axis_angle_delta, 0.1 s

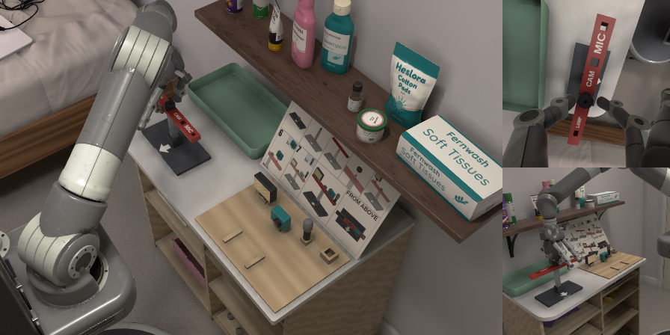R 520 445 188, 0 0 -100, -98 -20 0, 37, tips 0 -31 176, 30 125 157, 0 29 178, -30 125 157. Camera 8 -733 1371, 36 54 -76, 83 -56 0

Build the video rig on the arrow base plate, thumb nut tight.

position: 0.0 0.0 -0.3; rotation: 0.00 0.00 1.00 18.7; gripper: 3.7; thumb: 0.0 0.1 0.0; index: 0.0 0.0 0.0; middle: 0.0 0.0 0.0; ring: 0.0 0.0 0.0
